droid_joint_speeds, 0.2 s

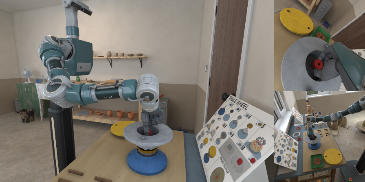R joints 47 32 -27 61 78 -95 -82, 589 -225 142, -2 -1 -100, -2 100 -1, 13, tips 13 26 124, 16 66 125, 7 43 68, -10 40 60, -21 39 55. Torso joints 798. Base. Camera 701 -738 400, -29 94 -17, 95 30 1

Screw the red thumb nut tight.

[-0.68, 0.24, 0.34, 1.05, -0.53, 0.94, 2.05, 1.00, 0.000, 0.000, 0.000, 0.000, 0.000, 0.000, 0.000, 0.000, -0.005, 0.000, 0.000, -0.005, 0.000, 0.005, -0.003, 0.000, 0.000, 0.000, 0.00]
